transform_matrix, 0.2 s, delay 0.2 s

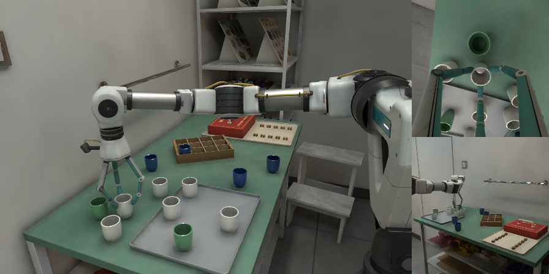R 719 -25 59, 0 0 -100, -34 -94 0, 41, tips 0 -25 199, 24 14 199, -25 14 199. Base. Camera 295 627 548, 23 -90 -37, -97 -24 -3
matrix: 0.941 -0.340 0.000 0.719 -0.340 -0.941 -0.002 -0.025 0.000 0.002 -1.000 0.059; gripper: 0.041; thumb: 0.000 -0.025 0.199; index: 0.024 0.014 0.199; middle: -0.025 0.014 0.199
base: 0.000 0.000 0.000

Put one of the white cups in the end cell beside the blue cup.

matrix: 0.941 -0.340 0.000 0.714 -0.340 -0.941 -0.001 -0.085 0.000 0.001 -1.000 0.127; gripper: 0.026; thumb: 0.000 -0.012 0.195; index: 0.006 0.003 0.193; middle: -0.007 0.004 0.193
